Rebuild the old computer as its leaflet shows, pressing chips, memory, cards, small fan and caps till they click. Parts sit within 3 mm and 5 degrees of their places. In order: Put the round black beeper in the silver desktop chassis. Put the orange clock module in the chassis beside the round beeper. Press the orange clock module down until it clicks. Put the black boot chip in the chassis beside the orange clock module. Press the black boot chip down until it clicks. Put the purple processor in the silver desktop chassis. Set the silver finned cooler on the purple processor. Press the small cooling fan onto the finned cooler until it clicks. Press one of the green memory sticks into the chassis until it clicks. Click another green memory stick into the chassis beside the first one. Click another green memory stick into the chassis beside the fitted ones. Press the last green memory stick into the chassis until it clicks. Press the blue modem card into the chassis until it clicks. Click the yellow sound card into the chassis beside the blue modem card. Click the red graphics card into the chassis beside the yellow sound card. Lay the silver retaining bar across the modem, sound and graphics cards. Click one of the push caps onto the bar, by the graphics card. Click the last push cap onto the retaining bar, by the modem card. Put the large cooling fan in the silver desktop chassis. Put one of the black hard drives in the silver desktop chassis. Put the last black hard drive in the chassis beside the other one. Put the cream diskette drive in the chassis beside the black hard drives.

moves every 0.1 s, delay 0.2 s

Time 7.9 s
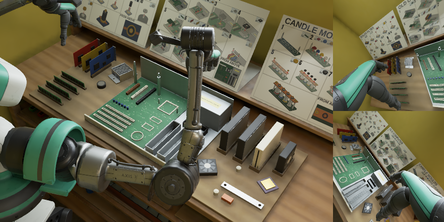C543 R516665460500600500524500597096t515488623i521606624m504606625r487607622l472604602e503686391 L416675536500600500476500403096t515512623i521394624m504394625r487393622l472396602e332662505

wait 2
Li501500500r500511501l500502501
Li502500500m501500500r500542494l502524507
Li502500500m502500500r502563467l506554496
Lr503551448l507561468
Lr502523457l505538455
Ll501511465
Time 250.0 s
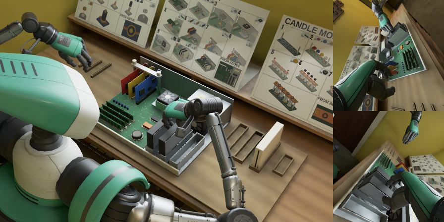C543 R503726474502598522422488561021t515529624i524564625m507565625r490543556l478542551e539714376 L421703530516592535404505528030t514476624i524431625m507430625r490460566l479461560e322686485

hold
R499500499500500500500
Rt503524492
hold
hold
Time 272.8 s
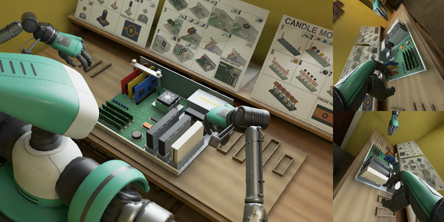C543 R535705445508598521443488581033t515523624i524571625m506571625r490539564l478539559e534693341 L421703529516592535404506528030t514476624i524431625m507430625r490460566l479461560e322686485

R511501488500505500500r500501501e488484486
R505502495
R502501498
hold
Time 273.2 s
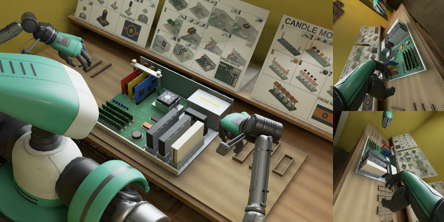C543 R542704437510598519453488588033t515523624i524571625m506571625r490540565l479539560e528682331 L421703529516592535404505528030t514476624i524431625m507430625r490460566l479461560e322686485

R500500500
hold
hold
hold
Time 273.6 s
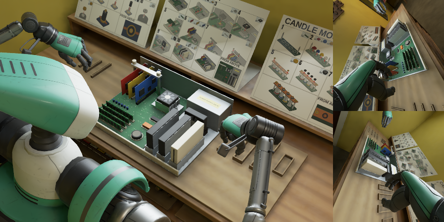C543 R543704436511598519454488588033t515523624i524571625m506571625r490540566l479539560e527681331 L421703530516592535404505528030t514476624i524431625m507430625r490460566l479461560e322686485

hold
hold
hold
hold
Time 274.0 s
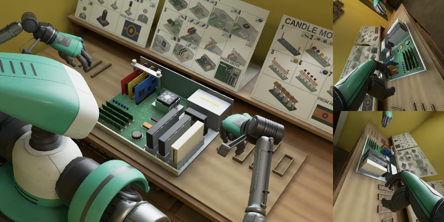C543 R543704436511598519454488588033t515523624i524571625m506571625r490540566l479539560e527681331 L421703529516592535404505528030t514476624i524431625m507430625r490460566l479461560e322686485

hold
hold
hold
hold
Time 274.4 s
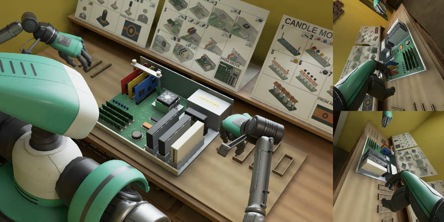C543 R543704436511598519454488588033t515523624i524571625m506571625r490540566l479539560e527681331 L421703529516592535404505528030t514476624i524431625m507430625r490460566l479461560e322686485

done
